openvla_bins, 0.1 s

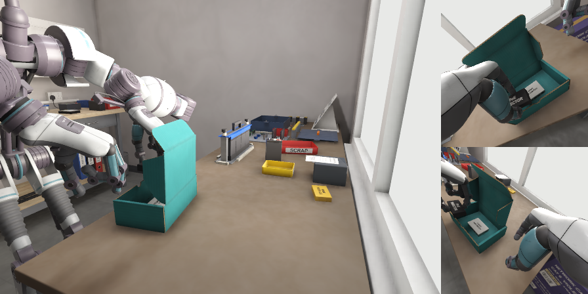R -250 81 505, -5 87 49, 98 -4 17, 31, tips 21 23 154, 22 93 155, 8 54 93. L -214 43 762, -4 97 23, -93 -12 35, 21, tips 21 -29 153, 23 -85 154, 9 -56 78. Base. Camera 364, 0 -97 -26

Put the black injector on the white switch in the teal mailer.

128 128 128 128 128 128 67 128 128 128 128 128 128 128 128 128 129 133 117 130 122 124 12 128 128 128 128 128 128 128 128 128 128 128 128
